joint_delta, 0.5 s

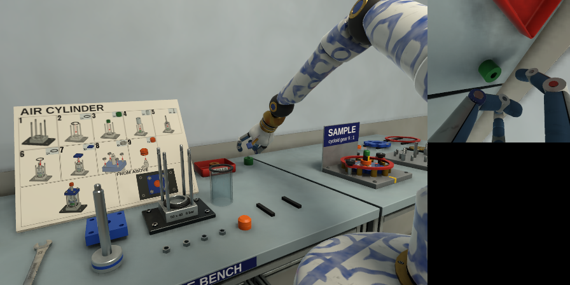R joints 43 55 30 81 -37 9 7, 735 -239 904, 69 -6 -72, 72 -7 69, 52, tips 0 26 111, 33 19 147, -33 18 147. Torso joints 528. Base. Camera 25 334 1126, 85 -49 -20, -51 -86 -4

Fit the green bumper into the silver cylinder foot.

R470522450508500445514499t500500500i500500500m500500500 B500500500
